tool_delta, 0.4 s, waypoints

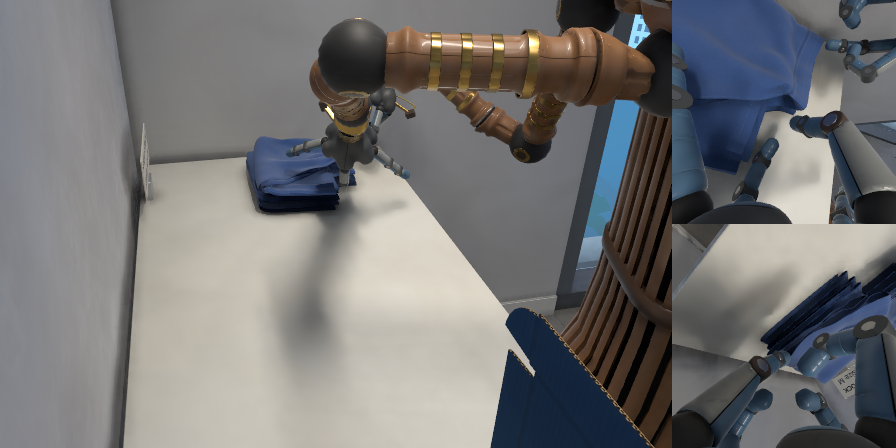R 49 658 1681, -53 83 -17, -79 -56 -25, 15, tips 0 0 178, 34 0 132, 0 34 132, -34 0 132. L 36 651 1453, -1 76 65, 19 -63 75, 30, tips 0 25 179, 146 0 157, 0 -25 179, -144 0 160. Base. Camera 740, 0 49 87, 100 -1 0

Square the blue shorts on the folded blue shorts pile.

R500503493502501499501i500500500m500499500r500500500 L498500492502501498506t500505499i500500500m500495500r497500497 B500500500
